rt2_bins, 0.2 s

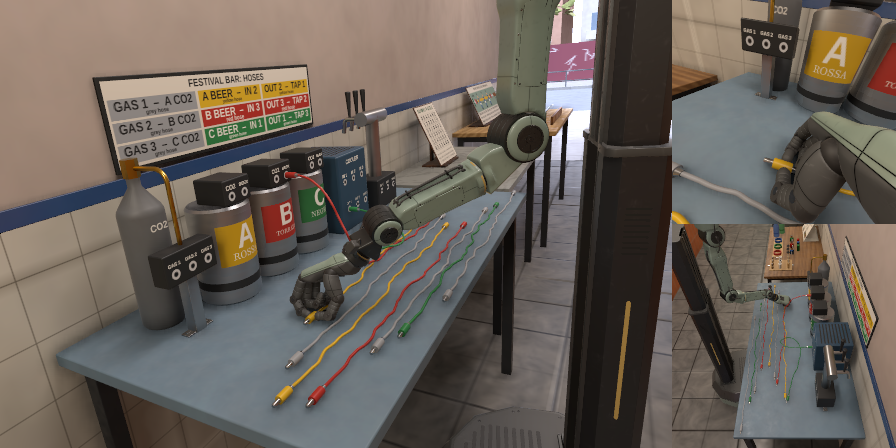R 505 231 797, 12 42 -90, 97 -23 2, 0, tips 23 41 127, 25 68 129, 8 52 85, -13 48 75. Base. Camera 130 1064 1309, 32 -90 -31, -95 -31 -9

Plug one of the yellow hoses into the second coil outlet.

0 128 128 128 128 128 128 255 128 129 127 128 128 128 128 128 126 128 128 127 128 128 128
